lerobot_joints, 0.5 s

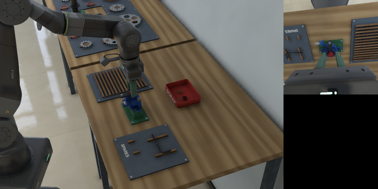R joints -31 27 83 0 70 7, 500 188 104, 0 0 -100, -41 91 0, 31. Torso joints 369. Base. Camera 662 -853 941, -9 77 -63, 100 8 -5
{"j1.pos": -30.9, "j2.pos": 27.1, "j3.pos": 83.0, "j4.pos": -0.1, "j5.pos": 69.8, "j6.pos": 6.7, "grip.pos": 28, "t1.pos": 369.0, "forward.pos": 0.0, "left.pos": 0.0, "turn_left.pos": 0.0}

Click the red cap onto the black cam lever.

{"j1.pos": -31.1, "j2.pos": 23.4, "j3.pos": 80.6, "j4.pos": -0.1, "j5.pos": 76.0, "j6.pos": 6.9, "grip.pos": 28, "t1.pos": 368.9, "forward.pos": 0.0, "left.pos": 0.1, "turn_left.pos": 0.0}
